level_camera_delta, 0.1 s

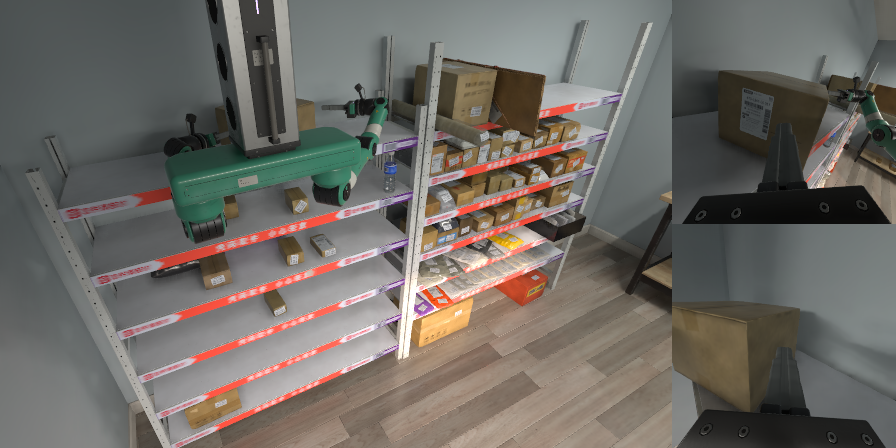R -58 410 1612, -96 5 26, 27 2 96, 0. L -394 412 1297, 39 10 92, 89 -29 -35, 0. Base. Camera 2165, -1 52 85, 100 3 0

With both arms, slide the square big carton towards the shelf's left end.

R500500500500500500500 L500500500500500500500 B522499499
